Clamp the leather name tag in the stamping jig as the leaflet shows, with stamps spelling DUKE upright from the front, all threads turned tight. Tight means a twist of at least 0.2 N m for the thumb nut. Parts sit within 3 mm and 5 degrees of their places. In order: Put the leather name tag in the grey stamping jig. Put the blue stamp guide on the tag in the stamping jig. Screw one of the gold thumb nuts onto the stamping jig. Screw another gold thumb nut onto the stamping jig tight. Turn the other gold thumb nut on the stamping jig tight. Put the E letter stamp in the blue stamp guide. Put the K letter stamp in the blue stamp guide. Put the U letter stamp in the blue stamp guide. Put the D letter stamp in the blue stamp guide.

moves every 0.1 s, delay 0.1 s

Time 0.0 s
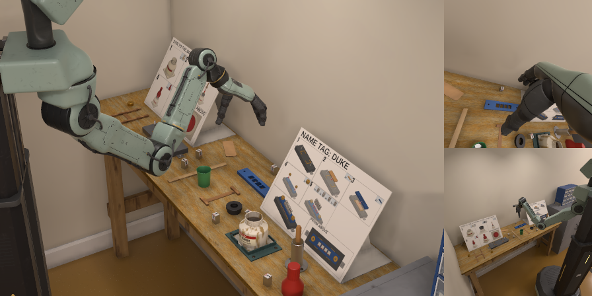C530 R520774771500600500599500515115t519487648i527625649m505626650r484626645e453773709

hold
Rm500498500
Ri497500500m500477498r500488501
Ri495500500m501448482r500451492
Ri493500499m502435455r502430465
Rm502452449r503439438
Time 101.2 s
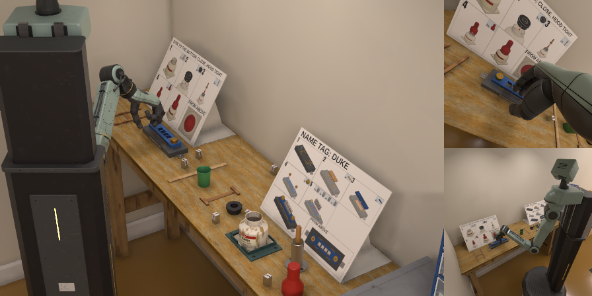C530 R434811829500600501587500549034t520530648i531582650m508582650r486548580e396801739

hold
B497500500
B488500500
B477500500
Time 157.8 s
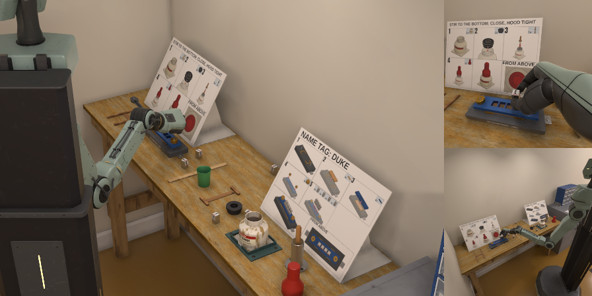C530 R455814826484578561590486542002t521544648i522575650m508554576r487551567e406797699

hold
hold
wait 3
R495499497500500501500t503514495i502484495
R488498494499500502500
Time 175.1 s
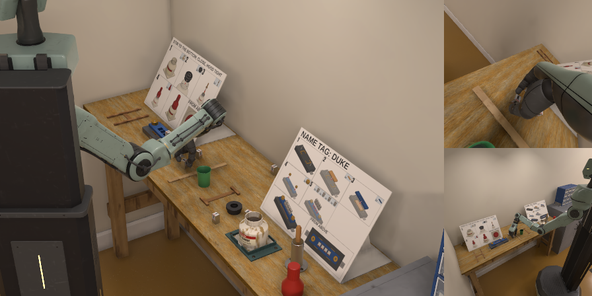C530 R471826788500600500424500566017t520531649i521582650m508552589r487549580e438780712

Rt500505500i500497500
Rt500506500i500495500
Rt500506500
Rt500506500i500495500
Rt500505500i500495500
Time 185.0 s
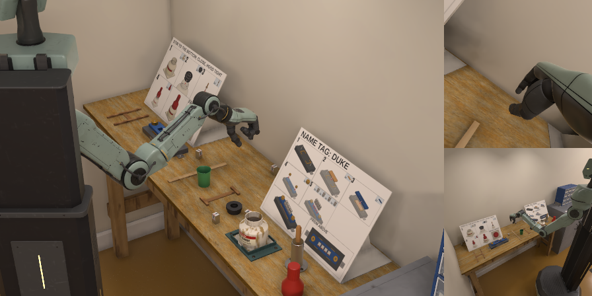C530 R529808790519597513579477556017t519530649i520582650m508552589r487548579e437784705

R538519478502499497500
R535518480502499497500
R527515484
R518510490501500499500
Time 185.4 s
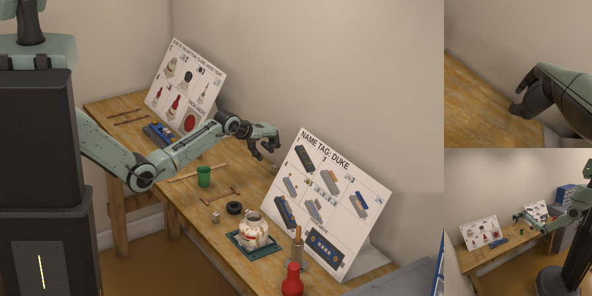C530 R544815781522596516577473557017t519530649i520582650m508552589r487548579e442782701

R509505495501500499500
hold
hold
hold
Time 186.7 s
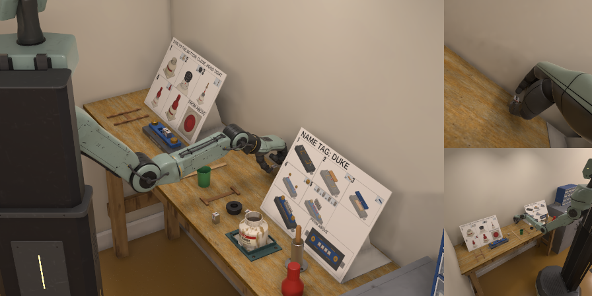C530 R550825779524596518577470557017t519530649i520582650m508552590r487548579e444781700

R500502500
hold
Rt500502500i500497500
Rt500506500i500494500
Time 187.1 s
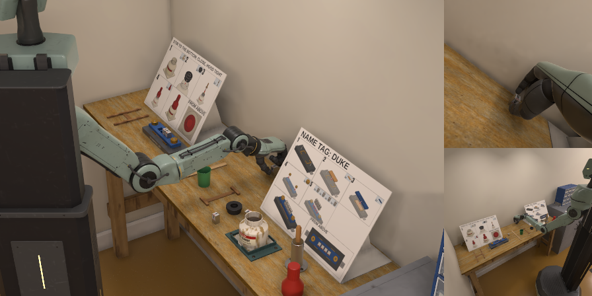C530 R550826779524595518577470557017t519530649i520582650m508552589r487548579e444782700

Ri500494500
Rt500505500i501493500
Rt500504500i501494500
Rt500504500i501494500
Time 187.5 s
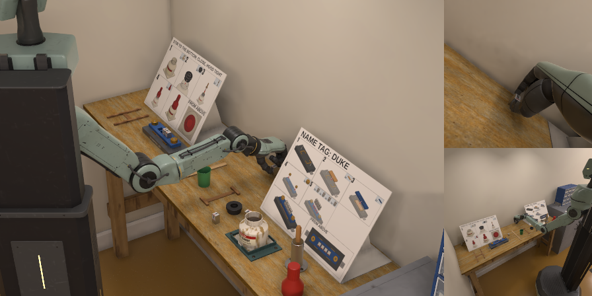C530 R550826779524595518577470557008t520536649i521574651m508552590r487548579e444782700

Rt500500499i500498500
Rt501505498i501493497m500500499r500500499
Rt501511497i502488496m500500496r500500497
Rt501516496i502485495r500500496
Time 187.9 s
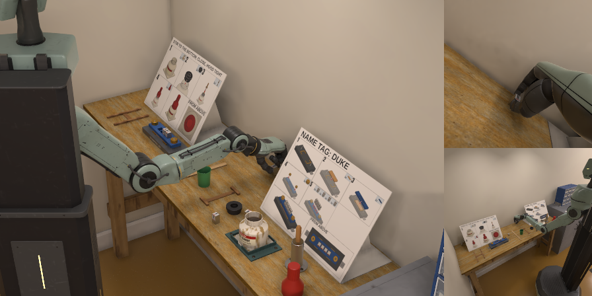C530 R550826779524595518577470557005t520537648i521571650m508552589r487548579e444782700

Ri502487496m500500496
Rm500500496r500500497
Ri502486495m500500496r500500497
Rm500500496r500500497
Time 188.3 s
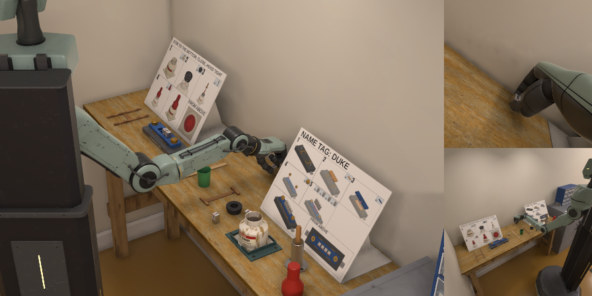C530 R550826779524595518577470557004t519538648i521570650m508552583r487548574e444782700

Rt502515495m500500496r500501497
R500499500m500500496r500501497
R500494500
R498487500m500501497r500501497
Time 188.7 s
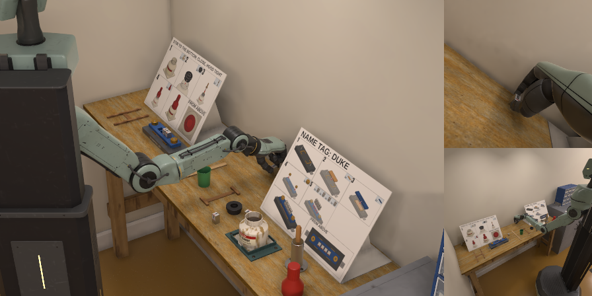C530 R550826779524596518577470557004t519538648i521570650m508552579r487549571e444782700

R490477499499501501500
R479471498
R469469498498501502500m500501499r500502499
R461470497
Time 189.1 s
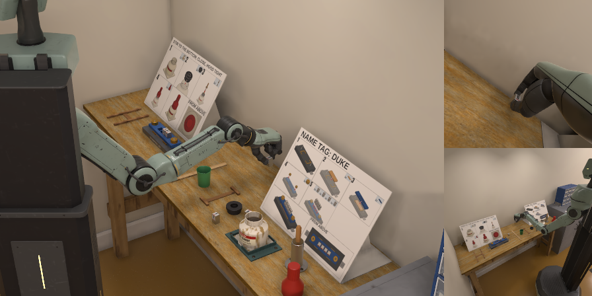C530 R544815778523596516578472556005t519538648i521570650m508553576r487550568e442784699

R458470497498500503500
R458470497497500504500
R458470498497501503500
R456473500498501503500
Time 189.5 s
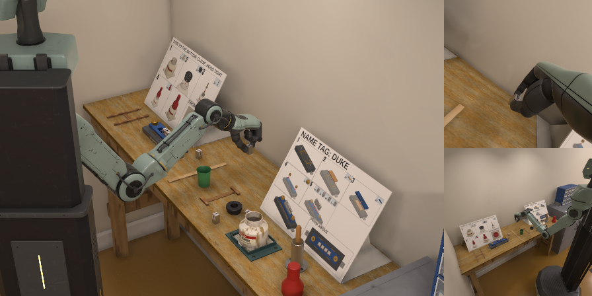C530 R526802776520597513579476556005t519538648i521570650m509554576r487552568e433789698

R455476504498501504500
R454478508497501504500
R453483513497501504500
R453488517497500503500
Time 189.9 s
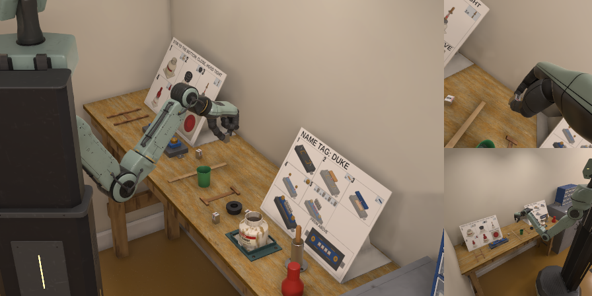C530 R503791779516598510581481555005t519538648i521570650m509554576r487552568e425791701

R453493521497500503500
R454496524497501504500t503515496i502487496
R456499527497501504500
R458502530498501503500
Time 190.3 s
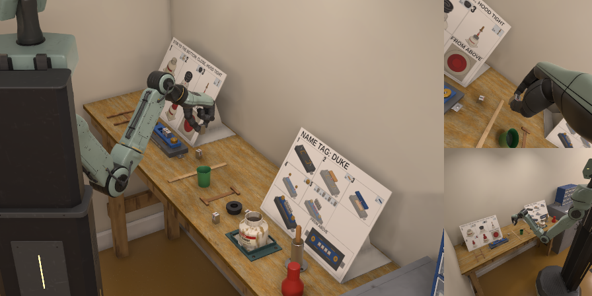C530 R485789787513599507583486555005t519538648i521570650m509554576r487552568e420791706

R460505533498500503500
R463508535498500503500
R467510538498501503500
R471512540498501503500
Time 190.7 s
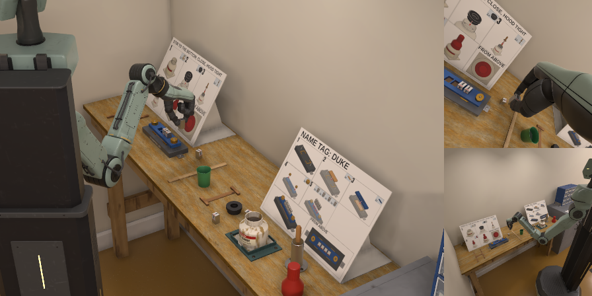C530 R467792802509600503584491554005t520538648i521570650m509554576r487552568e413788714

R475515541499500503500
R478517542499500503500
R480518543499501502500
R481519543499501502500
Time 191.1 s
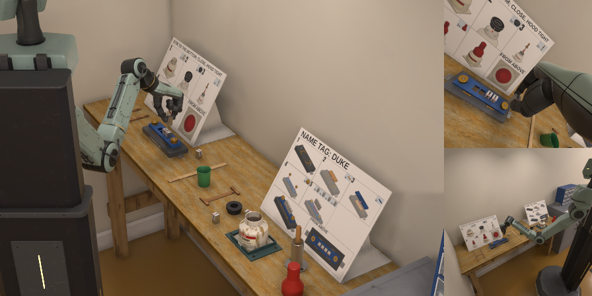C530 R456799820504600500585496553005t520538648i521570650m509554576r487552568e409782725

R483518539499500502500
R486517533500500502500
R492515519
R497513507
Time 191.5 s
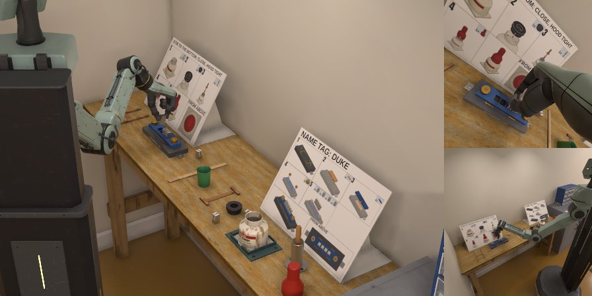C530 R448808836502600497585500552005t520538648i521570650m509554576r487552568e407772737

R500507501
hold
hold
R500500500
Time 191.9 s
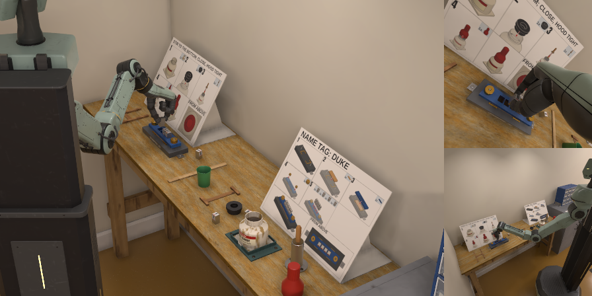C530 R448810837502600498585499552005t520538648i521570650m509554576r487552568e407773736

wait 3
R500499500501501499500
R499499500502501498500
R499499499503501496500
R499500498504501493500
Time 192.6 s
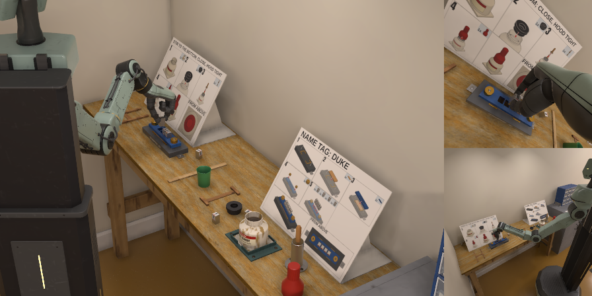C530 R448809837503600500586497552005t520538648i521570650m509554576r487552568e406774736

R499500499505502492500
R498499499506502493500
R499500500504501495500
R500500499502501497500
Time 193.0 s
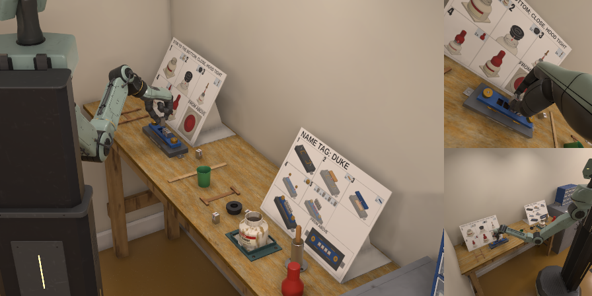C530 R448809837514599508586484549005t520538648i521570650m509554576r487552568e402779731

R500500500
hold
hold
hold
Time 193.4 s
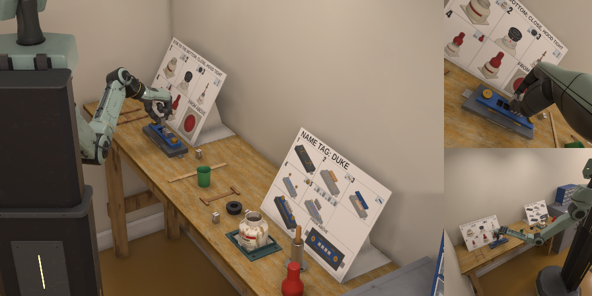C530 R448809837516598509586481548005t520538648i521570650m509554576r487552568e402779731

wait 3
R500506499501499499500
R500512499
R500517499501500499500
R500518500
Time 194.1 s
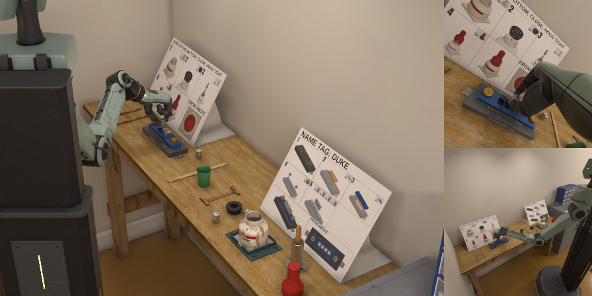C530 R448812837517598510585480548005t520538648i521570650m509554576r487552568e402780729

R500516500
R500511500
R500505500
R499502499
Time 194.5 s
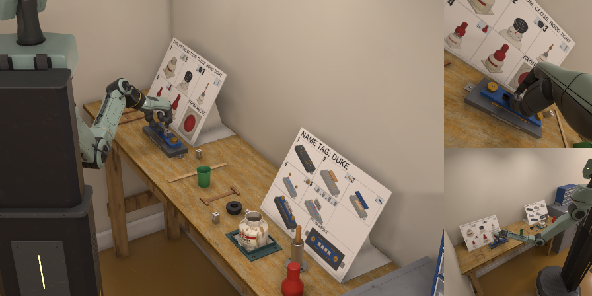C530 R448819837517598511585480548005t520538648i521570650m509554576r487552568e401781728

hold
hold
R500502500t502511497i502489496
Rt501504499i501496499
Rt500499500i500501500
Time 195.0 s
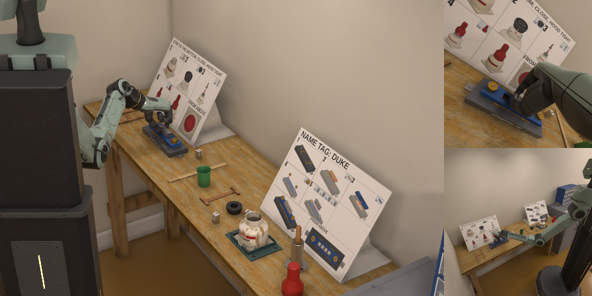C530 R448819837517598511585480548005t520539648i521571650m509554576r487552568e401781728

hold
Rt500499500
Rt500498500i500500499
Rt500496500i499502499
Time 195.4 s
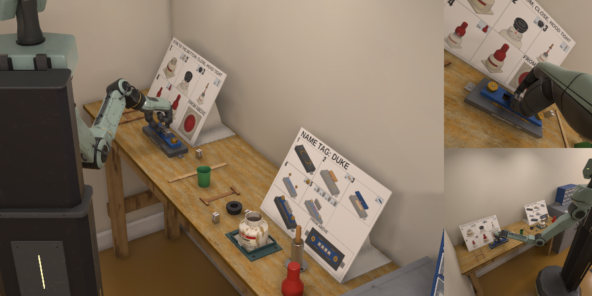C530 R448819837517598511585480548006t520538648i521573650m509554576r487552568e401781728

Rt500492500i499506499m500498503r500498503
Rt500491501i499507500m500499504r500497507
Rt500491501i499504500m500499509r500497508
Rt500492502m499501506r500498507
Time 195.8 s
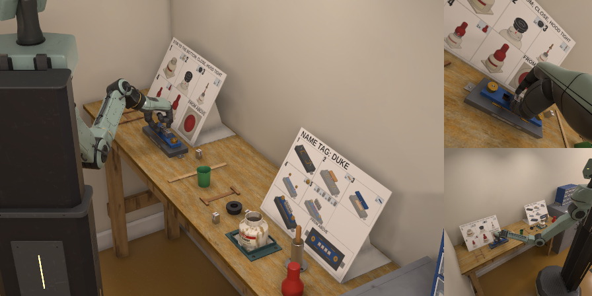C530 R448819837517598511585480548013t520534648i520579650m509553579r487549572e401781728

Rt500499501i500499500m499500504r500499505
R500498500m500500503
R500494500t500503500m500500503r500500502
R500489500t500503499
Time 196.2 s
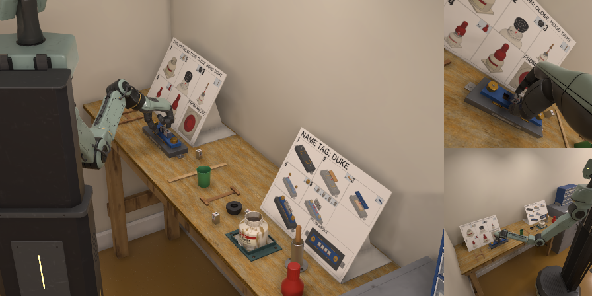C530 R448819837517598511585480548017t520530649i520580650m508553585r487548579e401781728

R501478498t500503499m500500503
R503469494500499500500
R510473482m500500502
R517483469499499500500
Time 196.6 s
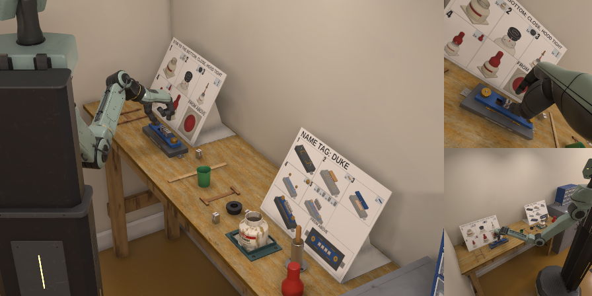C530 R450807833517598511585479549014t520533648i520579650m508553589r487548579e402782727

R522493461499498500500
R523498458m500500501
R523501457500499500500
R523501457500499500500
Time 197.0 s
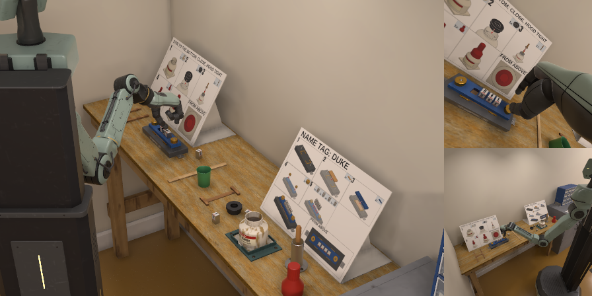C530 R460805815517598512584479551014t520533648i520579650m508553589r487548579e406790714

R524501457499499500500
R523501458499499500500
R521502462500499500500
R517503469500499500500
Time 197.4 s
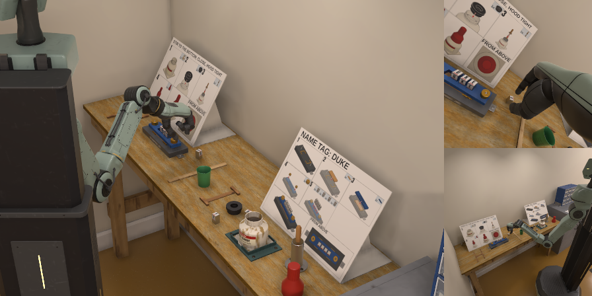C530 R470806797517598512582479553014t520533648i520579650m508553590r487548579e407796701

R511506479499499500500
R506507489
R503505496
hold
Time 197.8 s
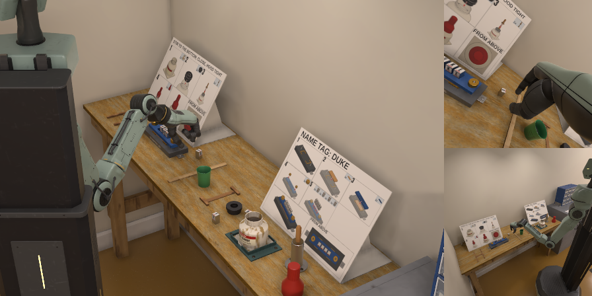C530 R474808791517598512582480554014t520533648i520579650m508553590r487548579e407798696

hold
hold
B500500503
B500500514
B500500529
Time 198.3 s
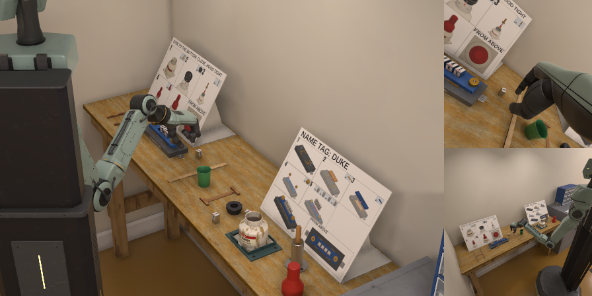C530 R473808791517598512582480554014t520533648i520579650m508553590r487548579e407798696

R498500500 B500500541
B500500549
R499500500 B500500552
B500500551
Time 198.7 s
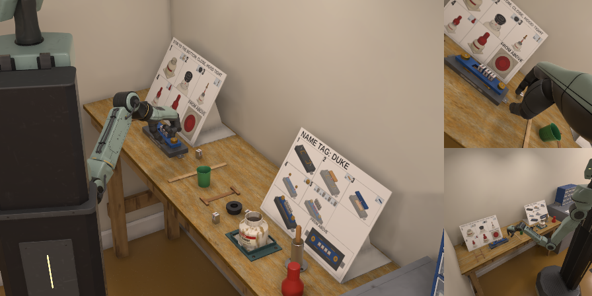C530 R452808801515598514574480564014t520533648i520579650m508553590r487548579e401798697

B500500544
B500500534
B500500520
R501500500 B501500507
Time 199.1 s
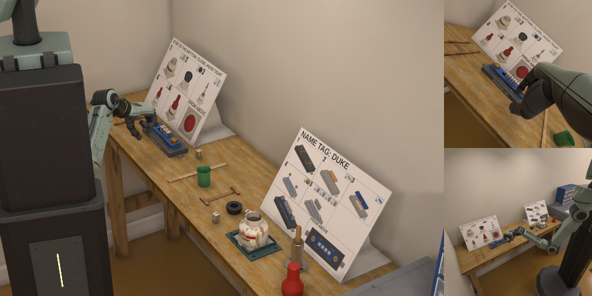C530 R433808807514598515565480573014t520533648i520579650m508553590r487548579e394798698

R502500500 B506500500
B513500499
B521500499
B528500499
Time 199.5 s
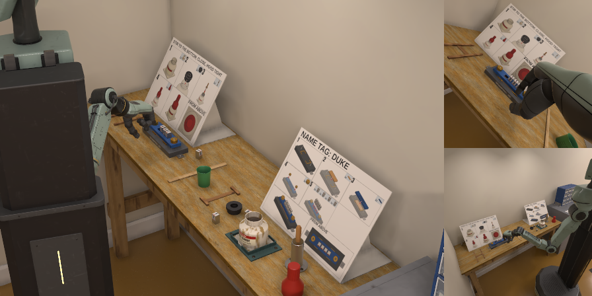C530 R431808811513598516565480573014t520533648i520579650m508553590r487548579e392798701

B535500499
B541500499
B547500499
B551500499
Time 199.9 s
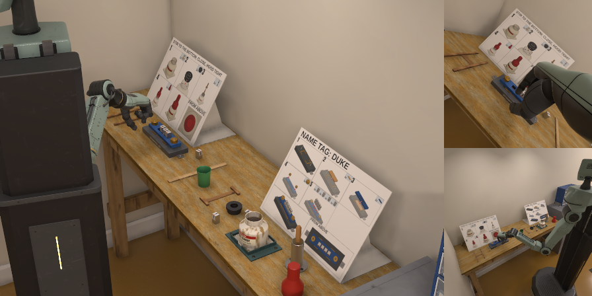C530 R427808827513598516565480573014t520533648i520579650m508553590r487548579e388798715

B555500499
B559500500
B561500500
B561500500
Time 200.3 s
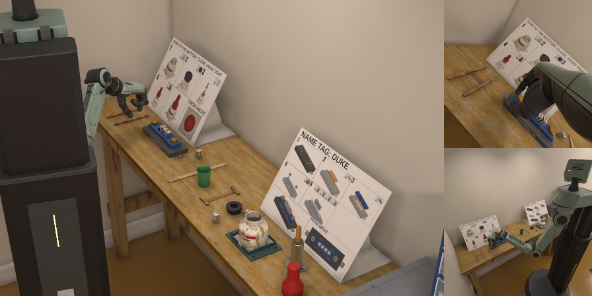C530 R419808854513598515565480573014t520533648i520579650m508553590r487548579e380798746

B561500499
B560500499
B559500499
B556500500
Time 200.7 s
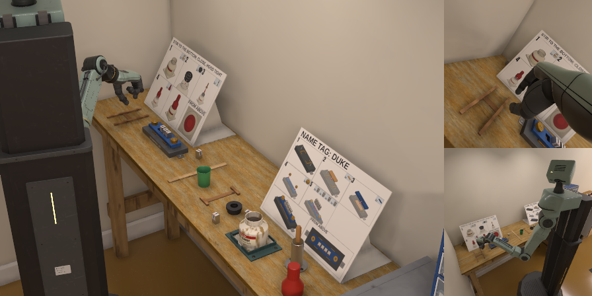C530 R413808877513598515565480573014t520533648i520579650m508553590r487548579e375798765

B552500500
B547500500
B541500500
B535500500
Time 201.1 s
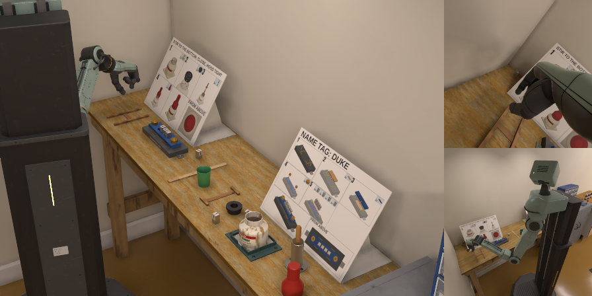C530 R407808899513598515565480573014t520533648i520579650m508553590r487548579e368798788

B529500499
B522500499
B513500500
B506500501
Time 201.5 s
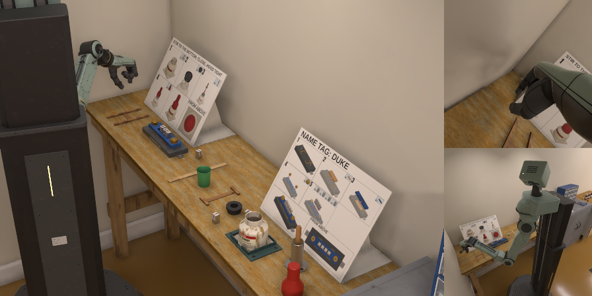C530 R404808911513598515565480573014t520533648i520579650m508553590r487548579e364798802

hold
hold
hold
hold
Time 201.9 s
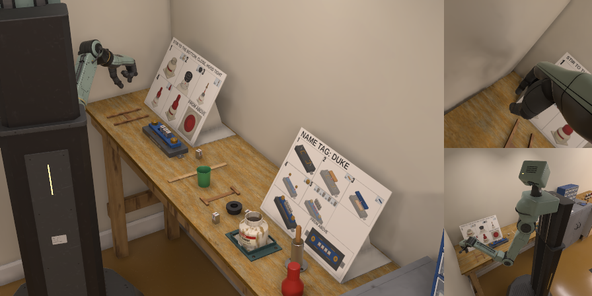C530 R404808911513598515565480573014t520533648i520579650m508553590r487548579e364798802

R501501501498499499500t500497500i500503500
R503502503496497498500
R506503506494495496500
R508505508491493494500
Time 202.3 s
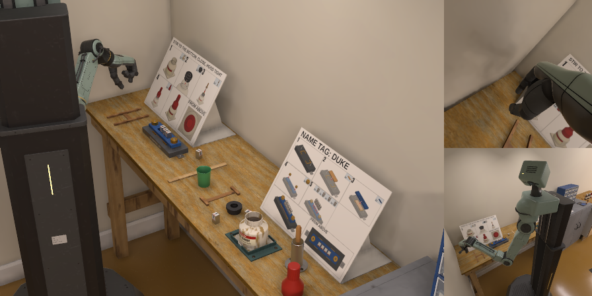C530 R405809912516598510561482577018t520530648i520582650m508553590r487548579e365797805

R510507509488492493500
R511507510487491492500
R512507511487491492500
R512507512488491492500
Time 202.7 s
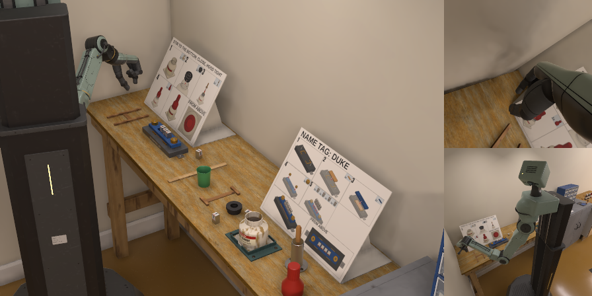C530 R410812915526596496550490586018t520530648i520582650m508553590r487548579e367794811

R515506514489491493500
R518506515491493494500
R522505518495496496500
R525503520498498498500
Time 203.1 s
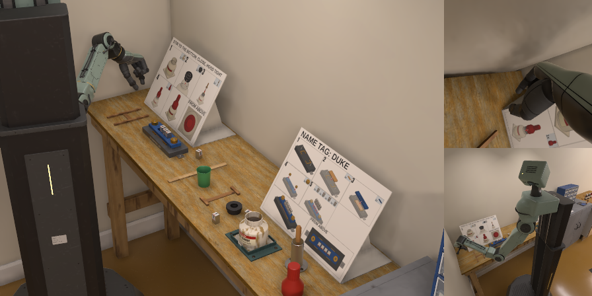C530 R419815922537591484539500592018t520530648i520582650m508553590r487548579e370787822

R526502520
R525502519
R523503517
R522504515
